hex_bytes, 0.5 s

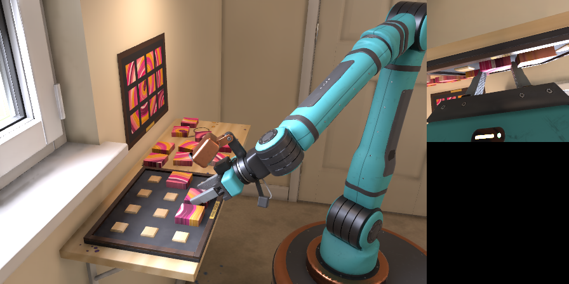R -31 501 777, -78 60 18, -23 0 -97, 54. Camera 1372, 0 42 91, 100 0 0

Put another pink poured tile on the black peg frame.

7E98017EE7FA7F88065FB
